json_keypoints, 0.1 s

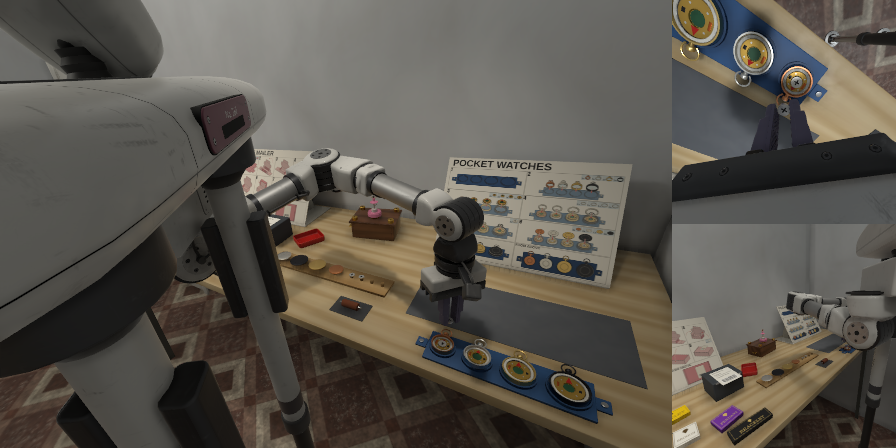R 175 -501 71, 0 1 -100, -18 98 1, 15. Base. Camera -292 -298 548, 89 1 -45, -5 -99 -11
{"arm": {"points": [174.7, -502.4, 190.7, 178.0, -518.6, 70.6, 171.6, -484.2, 70.9]}, "base": [0.0, 0.0, 0.000]}

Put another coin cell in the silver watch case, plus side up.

{"arm": {"points": [132.0, -528.6, 184.4, 134.8, -544.0, 64.4, 129.0, -512.6, 64.4]}, "base": [-0.1, -0.1, 0.000]}
